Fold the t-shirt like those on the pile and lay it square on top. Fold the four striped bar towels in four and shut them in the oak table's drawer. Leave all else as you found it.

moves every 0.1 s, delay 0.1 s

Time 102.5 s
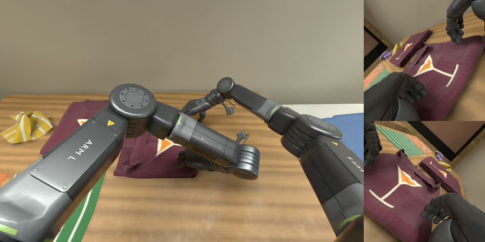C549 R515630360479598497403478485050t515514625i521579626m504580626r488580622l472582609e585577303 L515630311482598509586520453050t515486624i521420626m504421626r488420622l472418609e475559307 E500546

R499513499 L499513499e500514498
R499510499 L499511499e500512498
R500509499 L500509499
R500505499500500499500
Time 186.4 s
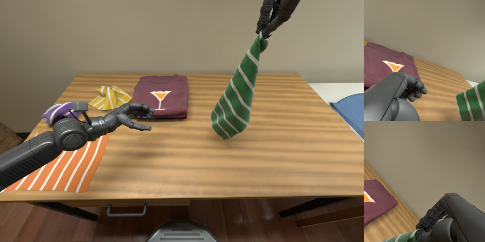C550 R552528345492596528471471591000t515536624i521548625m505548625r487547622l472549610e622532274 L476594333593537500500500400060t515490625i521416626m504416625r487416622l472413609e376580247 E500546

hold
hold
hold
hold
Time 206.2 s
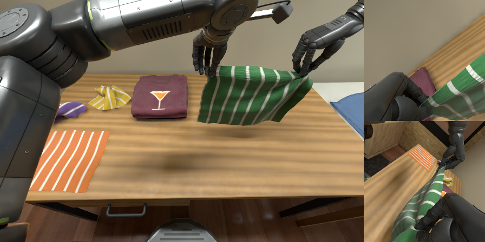C550 R594557348500600500400500499000t514537624i521549625m505549625r487547622l472549610e621523271 L526558347500600501500501400000t516458625i523449626m504451625r487453621l472451610e448523301 E500546

hold
hold
hold
hold
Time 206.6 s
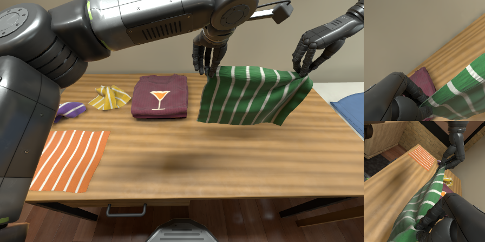C550 R594557347500600500400500499000t514537624i521549625m505549625r487547622l472549610e621523270 L526557347500600501500501400000t516458625i523449626m504451625r487453621l472451610e448523301 E500546

hold
hold
hold
hold
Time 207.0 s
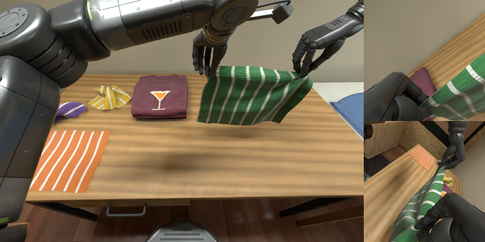C550 R594557347500600500400500499000t514537624i521549625m505549625r487547622l472549610e621523270 L526557347500600501500501400000t516458625i523449626m504451625r487453621l472451610e448523301 E500546

hold
hold
hold
hold
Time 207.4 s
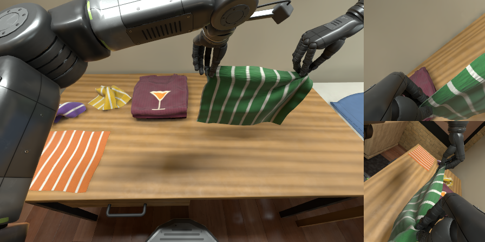C550 R594557347500600500400500499000t514537624i521549625m505549625r487547622l472549610e621523270 L526557347500600501500501400000t516458625i523449626m504451625r487453621l472451610e448523301 E500546

R500502497 L497503498
R500508497 L497508498
R500514497 L497514498
R500522496 L497522498
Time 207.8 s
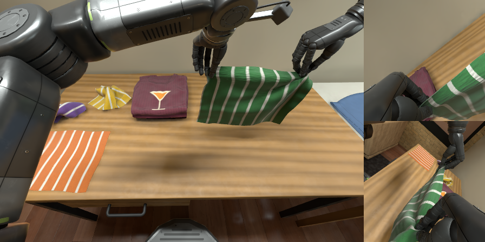C550 R594559348500600500400500499000t514537624i521549625m505549625r487547622l472549610e621524270 L526559347500600501500501400000t516458625i523449626m504451625r487453621l472451610e448524301 E500546

R500526496 L498527498
R500529497e489513519 L498530498
R500529496e489511518 L498529497
R499529494e491515517 L497530494
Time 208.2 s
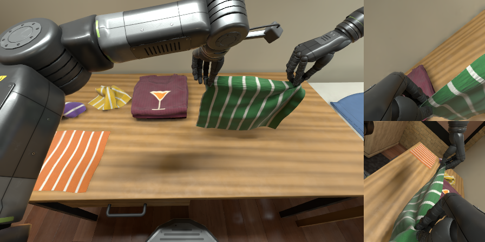C550 R594569348500600500400500499000t514537624i521549625m505549625r487547622l472549610e623528269 L526569347500600501500501400000t516458625i523449626m504451625r487453621l472451610e447529303 E500546

R500528491e494519515 L497530491
R500527488 L498529488
R501526485 L498527485
R500525482 L498526483e501517503
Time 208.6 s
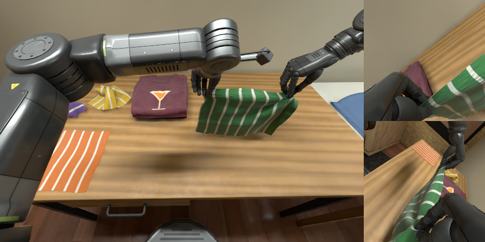C550 R594579345500600500400500499000t514537624i521549625m505549625r487547622l472549610e627533266 L526579345500600501500501400000t516458625i523449626m504451625r487453621l472451610e446535304 E500546

R500523480 L497523481e499513502
R500521478 L497522478
R501519477 L498520476
R501519475500500500500 L498521474
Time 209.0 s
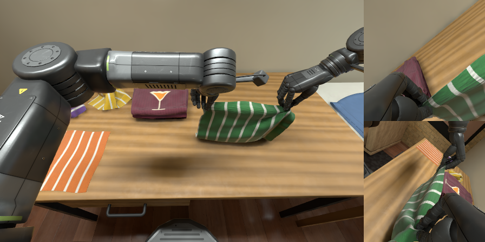C550 R594588338500600500400500499000t514537624i521549625m505549625r487547622l472549610e632537260 L525588338501600501500501400000t516458625i523449626m504451625r487453621l472451610e445538305 E500546

R501519474 L498520474
R501519475 L498520474
R501518475 L498520475
R500518476 L498521475
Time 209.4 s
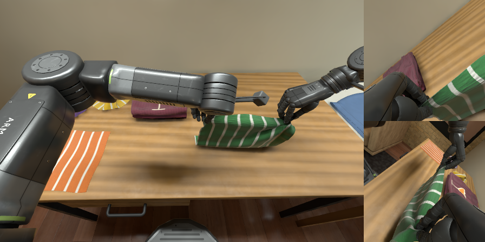C550 R594595329500600501400500499000t514537624i521549625m505549625r487547622l472549610e636542252 L525595329501600501500501400000t516458625i523449626m504451625r487453621l472451610e446542305 E500546

R500519476 L498520475
R501519476 L498520474
R501519475 L498520475e502513501
R501518476e500502501 L498521475e501512501
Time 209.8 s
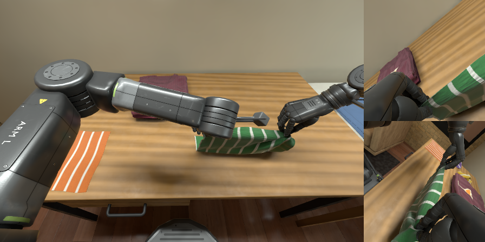C550 R594602321500600501400500499000t514537624i521549625m505549625r487547622l472549610e638545245 L525601321501600501500501400000t516458625i523449626m504451625r487453621l472451610e448546306 E500546

R501519476 L498521475
R501518477 L498521475
R501519477 L498521475
R501517479 L498519477
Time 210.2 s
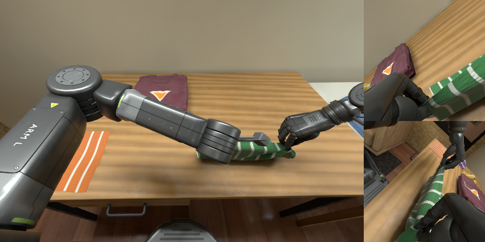C550 R594609312500600500400500500000t514537624i521549625m505549625r487547622l472549610e640548238 L525608312501600501500501400000t516458625i523449626m504451625r487453621l472451610e451550306 E500546

R500516481500500499500 L498517480
R500512485 L498514484
R501509489 L498511487
R501505493 L498507491
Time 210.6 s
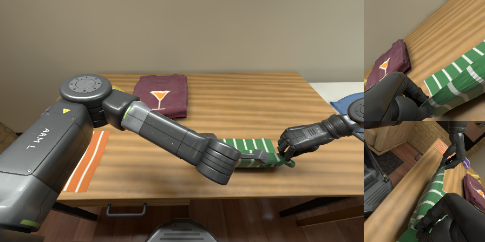C550 R594614306500600501400500500000t514537624i521549625m505549625r487547622l472549610e641550233 L525614306501600501500501400000t516458625i523449626m504451625r487453621l472451610e453554306 E500546

hold
R500501497
hold
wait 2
R501501502 L498503502497500500500
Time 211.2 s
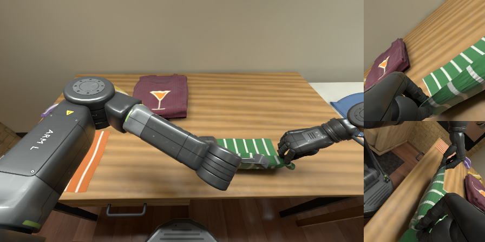C550 R594615305500600501400500500000t514537624i521549625m505549625r487547622l472549610e641550233 L525615305501600501500501400000t516458625i523449626m504451625r487453621l472451610e453554306 E500546

R501502507 L497504508494500500500
R500503514 L497506515492500500500e484502500
R499504518 L497507519490501501500e484501500
R500505519 L497507522489501501500
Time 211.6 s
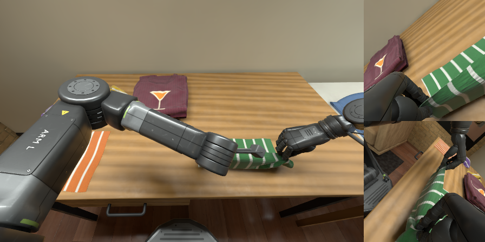C550 R594616311500600500400500500000t514537624i521549625m505549625r487547622l472549610e640548238 L525616311501600493501493400000t516458625i523449626m504451625r487453621l472451610e449554306 E500546

R500506519 L498508522489500500500
R501507520 L498509522489500500500
R500509520 L498510521489500500500
R500510519 L497511520490501500500
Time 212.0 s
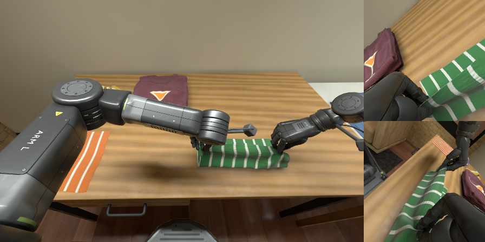C550 R594619319500600500400500500000t514537624i521549625m505549625r487547622l472549610e638547247 L526619320500598479501479402000t516457625i523449626m504451625r487453621l472451610e446556306 E500546

R500511518e484498543 L497513519490501500500
R500512518 L497514519491500499500
R500513517 L498515518492500499500
R500515516 L497517517492500500500
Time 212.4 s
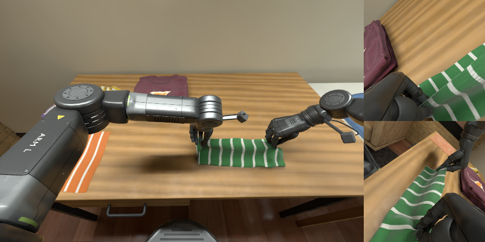C550 R594624327500600500400500500000t514537624i521549625m505549625r487547622l472549610e635547256 L526624328501595468501468405000t516457625i523449626m504451625r487453621l472451610e446560305 E500546

R500516515 L497518516492501500500t502474488
R500517514 L498519515492501500500
R500519512 L497519513493501500500
R500518509 L497518511494500500500
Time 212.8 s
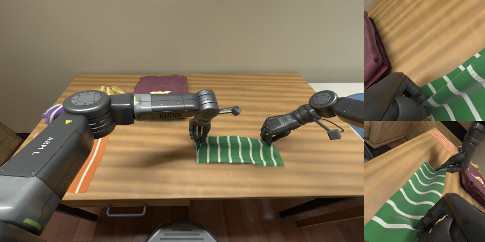C550 R594630334500600500400500500000t514537624i521549625m505549625r487547622l472549610e631550263 L525630335500591458500458409000t516457625i523449626m504451625r487453621l472451610e449564304 E500546

R500516507 L497517508494500499500
R501513504 L498514505495500499500
R501510502 L497510502
L497506499
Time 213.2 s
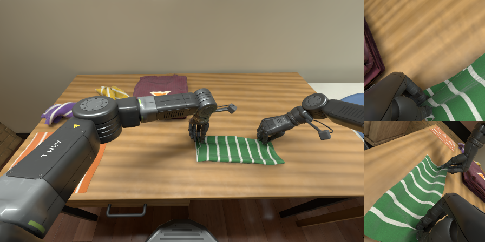C550 R594636336500600500400500499000t514537624i521549625m505549625r487547622l472549610e629553267 L525635338500588453501453412000t516457624i523449626m504451625r487453621l472451610e452567304 E500546

R500503498 L497503498499501500500
hold
hold
R501500498
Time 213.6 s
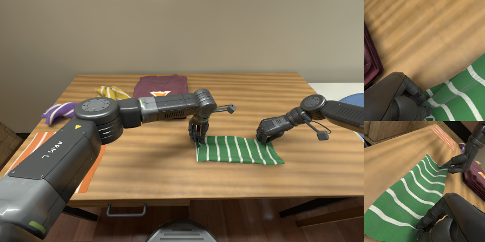C550 R594636337500600500400500500000t514537624i521549625m505549625r487547622l472549610e629553267 L525636339500588453500453412000t516457624i523449626m504451625r487453621l472451610e452567304 E500546

Rt504521492i499488495m499496498r500503500l499503500 Lt502479490i497514494m500503497r500497501l499497500
R502501498t502504498i500505501m499511501r499515502l497513502 Lt500499498i498497500m499489501r499485502l497487502
R503501498t501483500i500524501m499524501r499529501l498526501 L498500497t499522500i500479500m499476501r500471501l498474501
R503501497t501475500i500526500m500529501r500529500l500527500 L498499497t499530501i498473499m500473501r499470501l500473500
R502500497t500473501i499523499m500520500 L499498497t499531501i498477499m500480500r501482499
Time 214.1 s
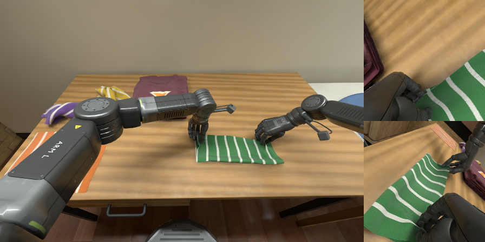C550 R595637337500600501400500500028t515526624i522568627m504569626r486572623l470572611e629553267 L525635339500588452500452412024t516472625i522434626m504432626r486428623l470429611e452567304 E500546

R502500497t500486500i499514498m500512499r501510498l501510499 L499498497t499516500i498482499m501485500r501491499l501490499
R503500498t500496500i499506499l502506499 L499500497t500505499i498487499m500489499r501495499l502494499
R503500498 L499500498i499489499m500491499r501497499
R502500498 L499500498i500491500r500499500
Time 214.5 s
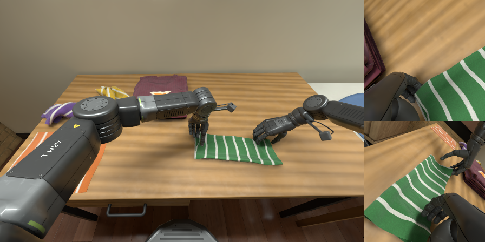C550 R597637337500600501400500500054t515512624i521581625m504581625r487581621l472583610e629554267 L525634339500588453500453412054t515487624i520419624m504418624r488418622l472418610e452566304 E500546

R502500498 L499500499
R503500498 L499500500m500498501l500499500
R503500497 L500500501m500501501
R503499497 L500499502i500497500m500504501
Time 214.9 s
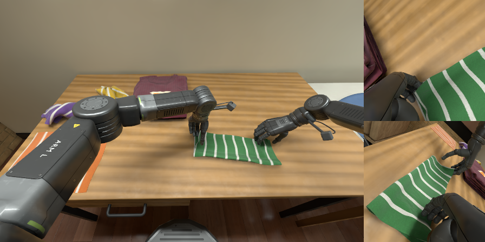C550 R598637337500600501400500500053t515513624i521581625m504581625r487582621l473583609e629554267 L525633340500588452500452412057t515487624i520416625m504415625r487418622l473416609e452566304 E500546

R503499497 L500498503i501498500m500505500
R503498498 L499496505i501500500m500503500
R502497497 L499494506i500503500
R502493497 L498491506i500505500e516496500
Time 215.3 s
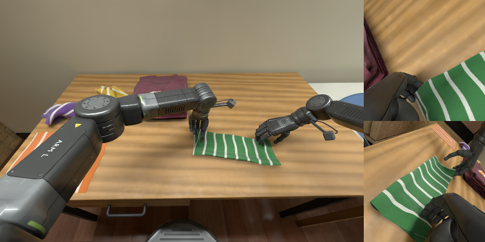C550 R599636337500600501400500499053t515513624i521581625m504581625r487582621l473583609e629554266 L525632343500588452500452412055t515487624i521415625m504419625r487418622l473416609e454565304 E500546

R501488497 L498487505
R501480498 L499482504
R500471498 L499476502
R497468497 L496474501502501500500
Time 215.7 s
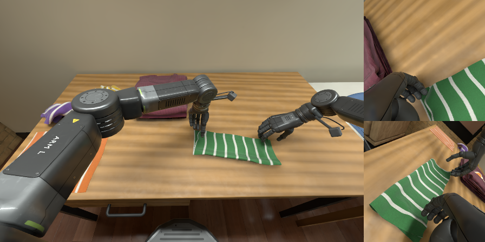C550 R600628336500600501400500499053t515513624i521581625m504581625r487582621l473583609e631551264 L525625345500588452500452412054t515487624i521419625m504419625r487418622l473416609e454560304 E500546

R492470497 L492475499504503500500
R486471498 L486473498507506500500
R481468498e489489519 L481469497510509499500
R476471497 L476471497510511499500
